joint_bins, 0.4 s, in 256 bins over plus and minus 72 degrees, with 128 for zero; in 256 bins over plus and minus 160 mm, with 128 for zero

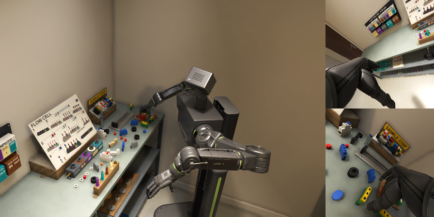R joints 83 127 -112 131 37 -45 67, 258 -517 103, 0 0 -100, 79 -62 0, 42, tips 13 1 104, 13 75 105, 5 37 63, -8 34 55, -18 33 50. L joints 52 121 -41 118 108 -57 8, 361 465 351, 0 0 -100, -100 0 0, 81, tips 13 10 103, 18 -89 104, 3 -90 105, -11 -90 102, -24 -88 86. Torso joints 734. Base. Camera 589 1232 1193, -22 -84 -49, -97 21 8

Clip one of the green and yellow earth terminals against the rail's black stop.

129 126 124 126 124 129 131 127 128 129 128 127 128 128 128 128 128 128 128 128 128 128 128 128 128 128 128 128 128 128 255 128 128 128 128 128 128 128 128 128 128 128 128 128 128 128 128 128 128 128
